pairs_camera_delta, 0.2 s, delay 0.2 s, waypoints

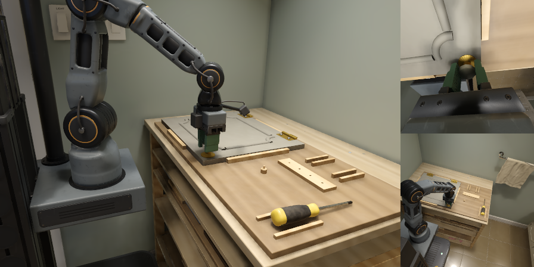R 22 31 808, -3 94 34, 42 31 -85, 30. Base. Camera 362, 1 -94 -33

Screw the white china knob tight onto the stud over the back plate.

position x=+0 y=-1 z=+0 rotation rx=-0.8 ry=+27.4 rz=+9.5 grip=-30 | base forward=+0 left=+0 turn_left=+0.0
